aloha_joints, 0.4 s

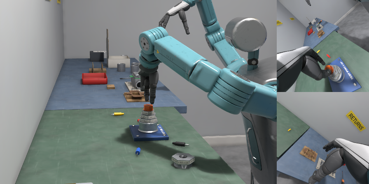R joints 170 60 -82 90 101 -115 33, 452 -360 308, 0 0 -100, 100 0 0, 96, tips 15 -12 123, 21 106 124, 4 106 125. L joints 135 52 -84 95 123 -78 -24, 555 187 121, 0 0 -100, -29 96 0, 13, tips 21 -28 124, 15 -67 125, 7 -45 62. Torso joints 76. Base. Camera 532 1425 397, 4 -98 -20, -100 -5 0
[2.356, 0.904, -1.470, 1.656, 2.142, -1.365, -0.422, 0.14, 0.021, -0.028, 0.124, 0.015, -0.067, 0.125, 0.007, -0.045, 0.062, 2.961, 1.053, -1.430, 1.578, 1.767, -2.016, 0.582, 1.00, 0.015, -0.012, 0.123, 0.021, 0.106, 0.124, 0.004, 0.106, 0.125, 0.076, 0.000, 0.000, 0.000]

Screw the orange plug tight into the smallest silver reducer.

[2.464, 0.875, -1.404, 1.634, 2.202, -1.480, -0.327, 0.34, 0.016, -0.015, 0.124, 0.015, -0.079, 0.125, 0.007, -0.044, 0.070, 2.958, 1.055, -1.431, 1.581, 1.767, -2.013, 0.583, 1.00, 0.015, -0.012, 0.123, 0.021, 0.106, 0.124, 0.004, 0.106, 0.125, 0.077, 0.000, 0.000, 0.000]
